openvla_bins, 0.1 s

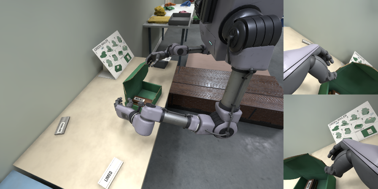R 57 -218 1000, -51 83 -23, -81 -38 45, 29, tips 15 25 125, 22 69 126, 5 69 125, -13 69 121, -33 70 109. L -93 29 756, 0 -49 87, 100 -5 -3, 29, tips 15 -25 124, 22 -68 125, 5 -69 126, -13 -70 121, -33 -71 110. Base. Camera 714, -7 -72 -68

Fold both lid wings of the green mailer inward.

128 127 128 128 128 128 78 128 128 128 128 128 128 128 128 128 128 128 128 128 128 128 128 128 128 128 128 128 77 128 128 128 128 128 128 128 128 128 128 128 128 128 128 128 128 128 128
